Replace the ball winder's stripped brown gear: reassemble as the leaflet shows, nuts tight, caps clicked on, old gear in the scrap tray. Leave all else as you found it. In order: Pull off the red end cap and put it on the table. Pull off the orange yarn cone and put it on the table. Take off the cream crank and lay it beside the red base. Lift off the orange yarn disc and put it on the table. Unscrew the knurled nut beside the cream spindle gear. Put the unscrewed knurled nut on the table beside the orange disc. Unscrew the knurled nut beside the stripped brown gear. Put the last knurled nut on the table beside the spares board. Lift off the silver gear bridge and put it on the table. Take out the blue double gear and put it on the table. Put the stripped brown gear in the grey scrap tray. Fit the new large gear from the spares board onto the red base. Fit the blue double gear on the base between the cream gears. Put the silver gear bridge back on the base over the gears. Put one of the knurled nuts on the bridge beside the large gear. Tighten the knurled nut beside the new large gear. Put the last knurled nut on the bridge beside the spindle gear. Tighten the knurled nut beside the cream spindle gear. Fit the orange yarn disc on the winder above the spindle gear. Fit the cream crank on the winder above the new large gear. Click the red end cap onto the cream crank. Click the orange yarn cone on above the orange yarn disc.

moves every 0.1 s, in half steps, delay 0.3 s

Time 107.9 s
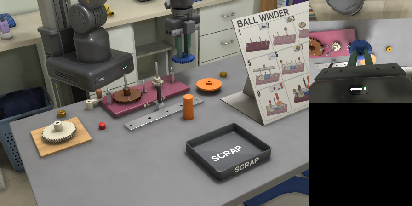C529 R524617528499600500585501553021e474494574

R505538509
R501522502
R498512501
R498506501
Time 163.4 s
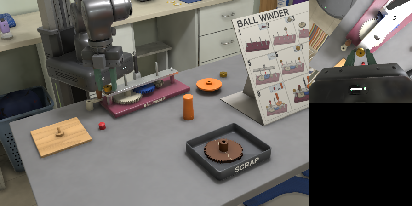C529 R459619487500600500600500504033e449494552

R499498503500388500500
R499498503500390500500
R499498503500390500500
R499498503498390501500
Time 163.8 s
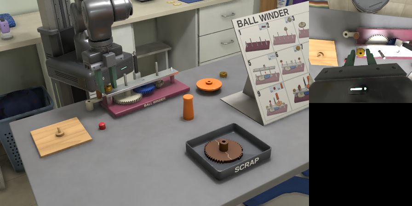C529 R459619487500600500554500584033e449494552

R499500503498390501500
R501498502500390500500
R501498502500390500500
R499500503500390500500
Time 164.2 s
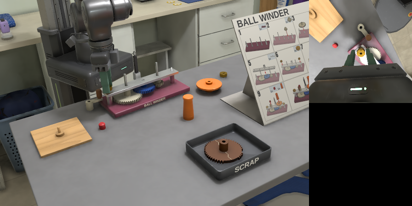C529 R459619488500600500473500596033e449494552

R499500503500388500500
R501498502500396500500
R501498502500436500500
hold
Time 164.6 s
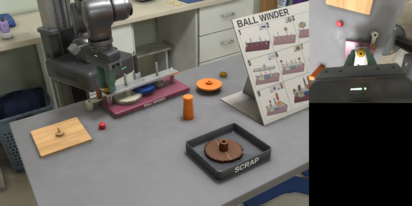C529 R459619487500600500415500553033e449494552

hold
hold
R499498503498500501467
hold
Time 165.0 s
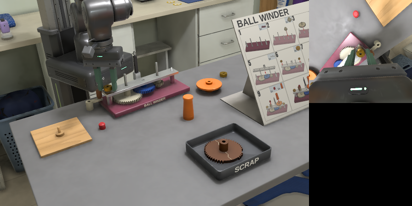C529 R459619487500600500401500517033e449494552

R501498502500500500500
hold
hold
hold
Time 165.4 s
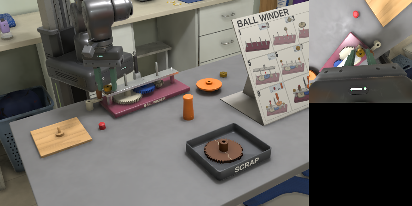C529 R459619487500600500401500517025e449494552

R501500502500526500500
R501500502499570498500
R501500502499600498500
R501500502499610498500
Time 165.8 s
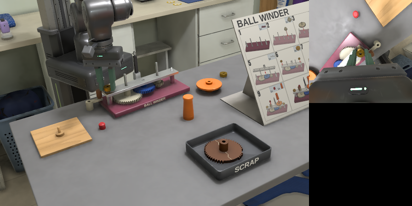C529 R459619487500600500405500532024e449494552

R501500502499610498500
R501500502499610498500
R503500501497612499500
R503500501497612499500
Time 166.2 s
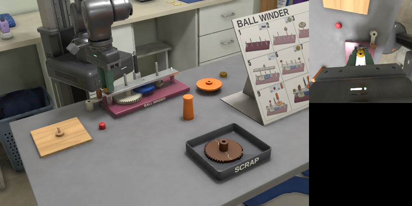C529 R459619488500600500450500586024e449494552

R503500501499610498500
R502500499499610498500
R502500499497610499500
R502500499498612501500
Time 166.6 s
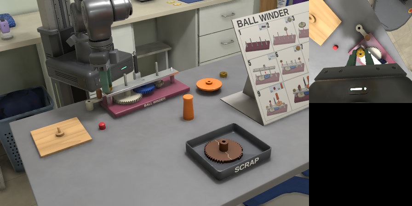C529 R459619488500600500541500591024e449494552

R502500499498612501500
R501500497498610501500
R501500497498610501500
R501500497498610501500
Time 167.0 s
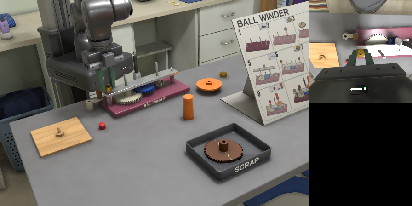C529 R459619488500600500592500539024e449494552

R499500498498610501500
R499500498498612501500
R499500498498612501500
R499500498498610501500
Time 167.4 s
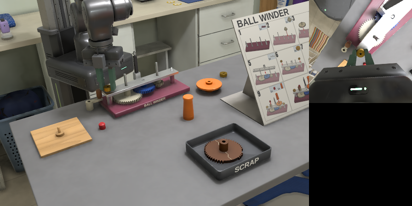C529 R459619488500600500585500448024e449494552

R497500499498610501500
R497500499498610501500
R497500499498610501500
R497500499500612500500
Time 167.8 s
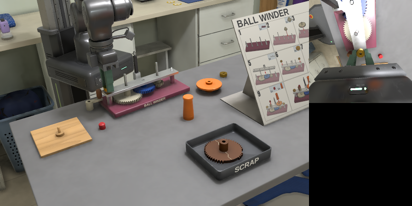C529 R459619488500600500518500402024e449494552

R498500501500612500500
R496500501500610500500
R496500501500586500500
R499500503500540500500
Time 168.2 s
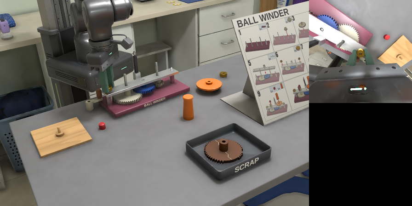C529 R459619488500600500446500416024e449494552

R499500503500510500500
hold
hold
R499500503500500500510
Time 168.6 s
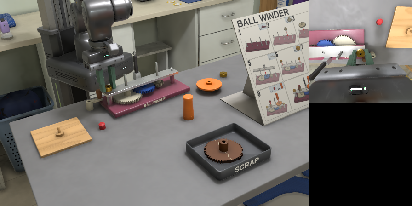C529 R459619487500600500418500442024e449494552

R499500503500500500509
hold
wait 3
R499498503500474500500
R499498503500430500500
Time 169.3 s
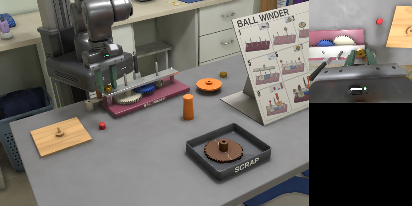C529 R459619488500600500418500442033e449494552

R500498500498400501500
R500498500498390501500
R499498503500388500500
R499498503500390500500
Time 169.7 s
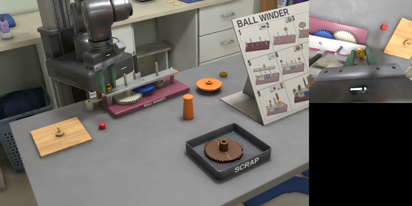C529 R459619487500600500452500412033e449494552

R501498502500390500500
R501498502501390502500
R499500503501390502500
R499500503500390500500
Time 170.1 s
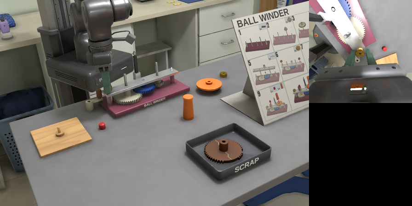C529 R459619487500600500534500406033e449494552

R499498503500388500500
R501498502500388500500
R501498502500390500500
R501498502500390500500
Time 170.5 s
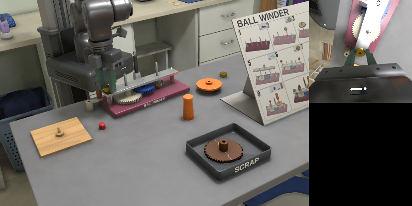C529 R459619487500600500596500473033e449494552

R499498503500390500500
R499500503500390500500
R499500503500390500500
R501498502500390500500
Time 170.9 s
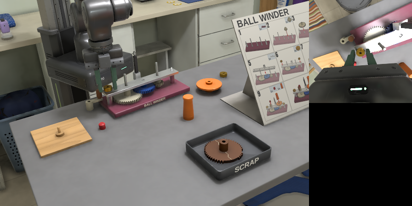C529 R459619487500600500589500545033e449494552

R501498502498390501500
R499498503498388501500
R500498504500388500500
R499498503500390500500
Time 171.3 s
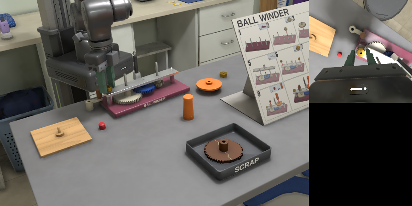C529 R459619487500600500515500599033e449494552

R501500502500390500500
R501500502498390501500
R499498503498390501500
R499498503500390500500
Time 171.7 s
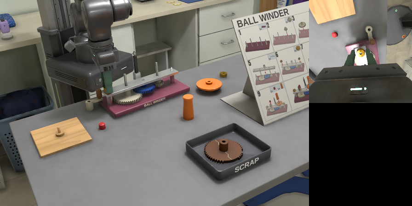C529 R459619487500600500445500583033e449494552

R501498502500414500500
R501498502500460500500
R499498503500490500500
hold
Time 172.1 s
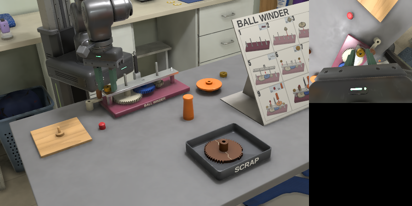C529 R459619487500600500402500521033e449494552

hold
R501500502500500500467
hold
hold
R499498503
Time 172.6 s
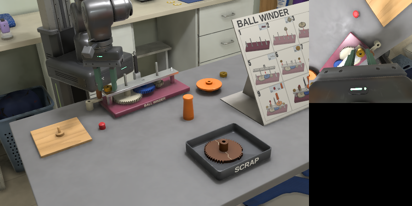C529 R459619487500600500401500517033e449494552

hold
hold
R499498503498526501500
R501498502498572501500
R501498502500600500500
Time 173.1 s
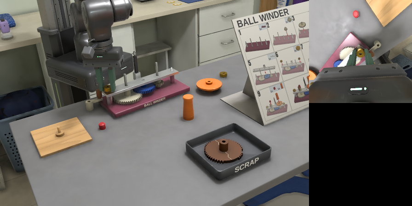C529 R459619487500600500401500516024e449494552

R501498502500608500500
R501498502500612500500
R501498502500612500500
R503498501500610500500
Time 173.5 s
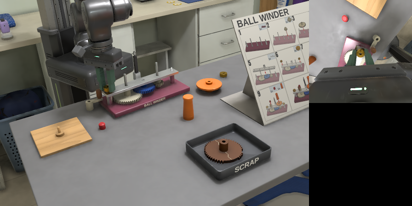C529 R459619487500600500433500574024e449494552

R503498501500610500500
R503498501498612501500
R502498499498612501500
R502498499500610500500
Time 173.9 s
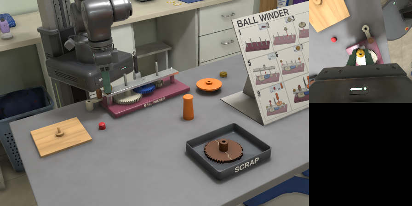C529 R459619488500600500511500599024e449494552

R502498499497610499500
R502498499498612501500
R501498497498612501500
R501498497497610499500
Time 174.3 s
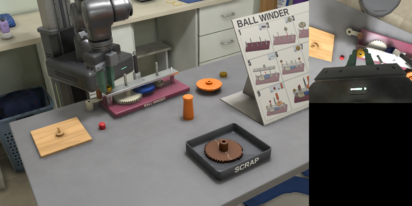C529 R459619488500600500582500558024e449494552

R501498497498610501500
R499498498498612501500
R499498498498612501500
R499498498498610501500
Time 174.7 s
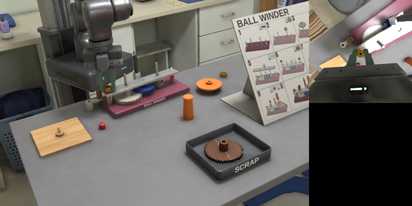C529 R459619488500600500599500488024e449494552

R499498498498610501500
R497498499498612501500
R497498499498612501500
R497498499498610501500
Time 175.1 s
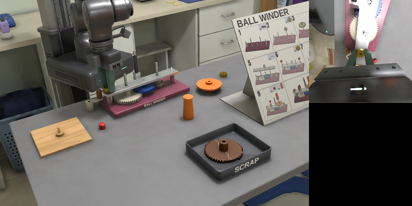C529 R459619488500600500557500418024e449494552

R497498499498610501500
R498498501498612501500
R496498501498612501500
R496498501500584500500
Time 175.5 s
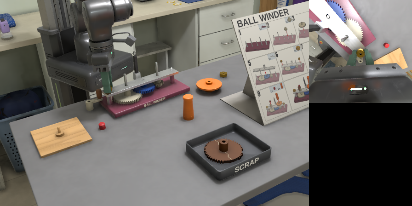C529 R459619488500600500466500406024e449494552

R496498501500540500500
hold
R499498503
hold
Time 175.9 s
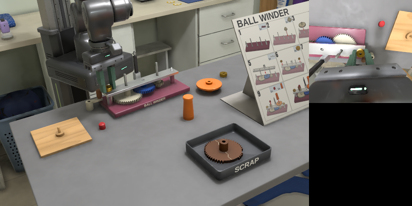C529 R459619487500600500418500442024e449494552

R499498503500500500510
R499498503500500500509
hold
hold
hold
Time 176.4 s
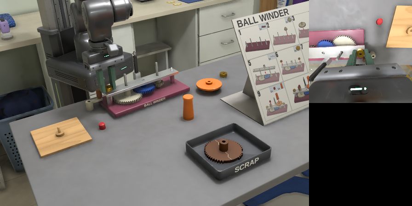C529 R459619487500600500418500443026e449494552

hold
R499498503500476500500
R499498503498434501500
R499498503498406501500
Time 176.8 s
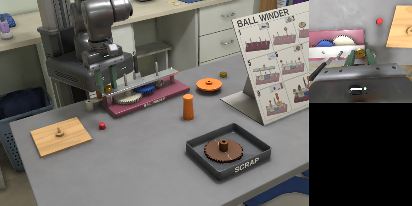C529 R459619487500600500418500443033e449494552

R501500502501398502500
R501500502501398502500
R501498502500398500500
R499498503500398500500
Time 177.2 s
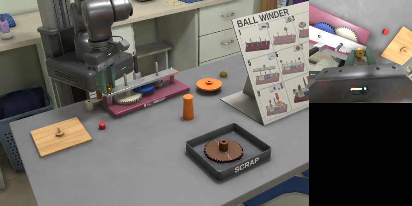C529 R459619488500600500467500406033e449494552

R499498503500398500500
R499498503500396500500
R499498503500396500500
R501500502500398500500
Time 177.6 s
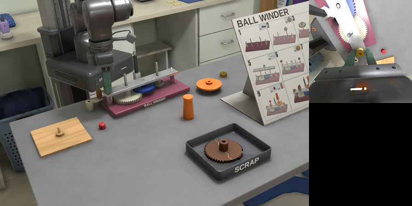C529 R459619488500600500552500414033e449494552

R501500502500398500500
R501498502500398500500
R499498503501398502500
R499498503501398502500
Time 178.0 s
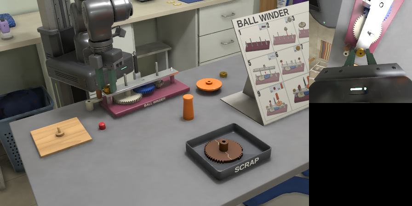C529 R459619488500600500597500476033e449494552

R501498502500398500500
R501498502500420500500
R499498503500462500500
R499500503
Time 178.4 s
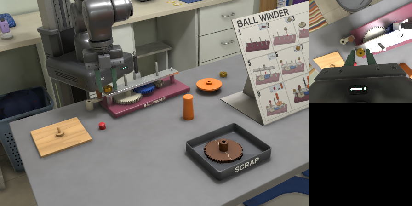C529 R459619487500600500587500550033e449494552

hold
hold
R501498502500500500467
hold
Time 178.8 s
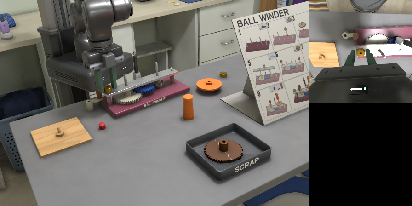C529 R459619487500600500582500558033e449494552

hold
hold
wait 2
R499498503498522501500
R499498503498560501500
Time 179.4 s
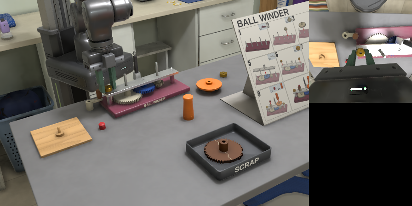C529 R459619487500600500582500558025e449494552

R499498503500586500500
R499498503500596500500
R499498503500596500500
R499498503500596500500
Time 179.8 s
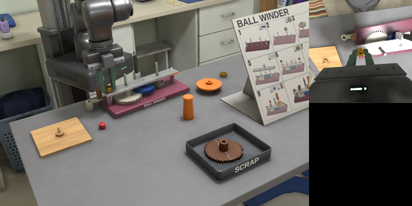C529 R459619487500600500595500531024e449494552

R501498502500596500500
R501498502500596500500
R501498502498596501500
R501498502498596501500
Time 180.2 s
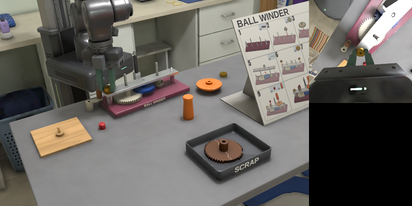C529 R459619487500600500591500459024e449494552

R501498502500596500500
R501498502499596498500
R503498501497594499500
R503498501498592501500
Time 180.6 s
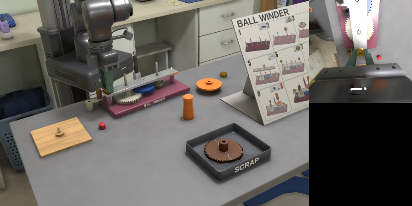C529 R459619488500600500532500405024e449494552

R502498499499582498500
R502498499499564498500
R502498499498542501500
R502498499498520501500
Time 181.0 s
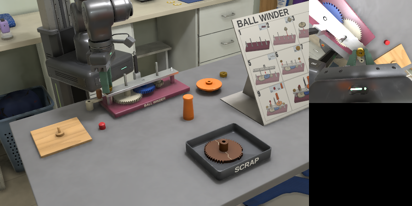C529 R459619488500600500466500406024e449494552

hold
hold
R500498500499504498518
hold
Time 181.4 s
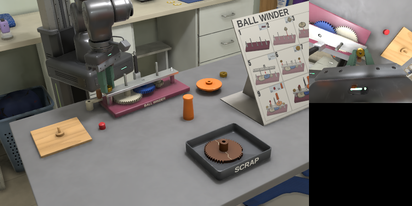C529 R459619488499600500451500413024e449494552

hold
hold
hold
hold
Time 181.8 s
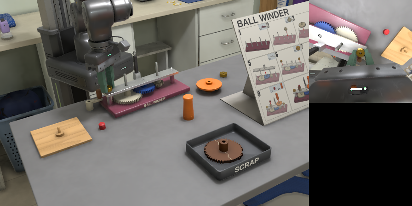C529 R459619488500600500450500413031e449494552

R501488502
R501470504
R510450509498492501500
R527434515498478501500
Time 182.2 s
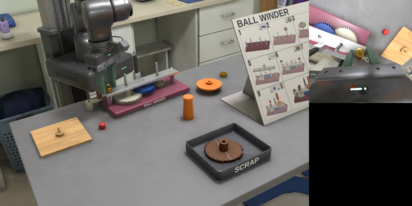C529 R459619487500600500449500414042e449494552

R546428526500464500500
R561428533500450500500
R570436538500442500500
R575448540503440501500
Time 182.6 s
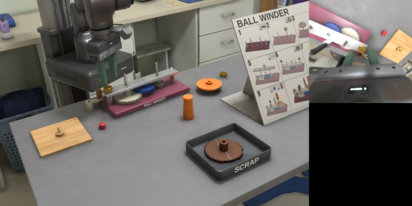C529 R463607489500600499459499409042e447489562

R580468543503436501500
R588492546500430500500
R593510549499426498500
R593526549502426499500
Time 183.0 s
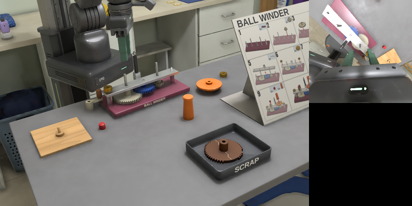C529 R479595497499600500502500400042e449487571

R590536545502428499500
R588542546502428499500
R588542546500428500500
R588540546499430498500
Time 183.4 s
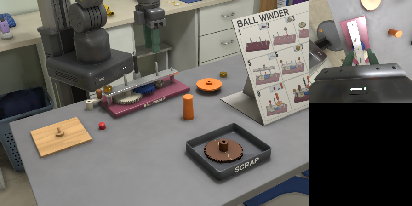C529 R499598507499600500555500417042e458489572

R588540546501430497500
R588540546502428499500
R588540546500428500500
R588540546499430498500
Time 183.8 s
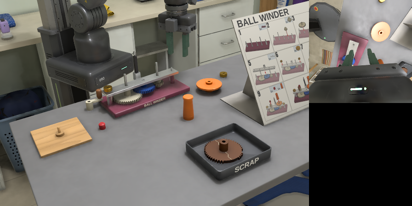C529 R522608518499600500593500464042e471493571

R585538545501430497500
R585538545502430499500
R574542538500438500500
R555546528500454500500
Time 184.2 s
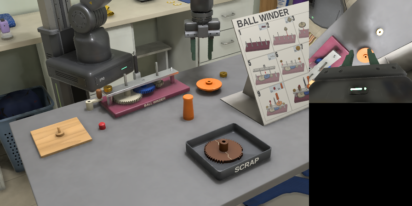C529 R542617528500600500598501518042e485501573

R532542516501474497500
R511534507501490497500
R501524502
R498514501
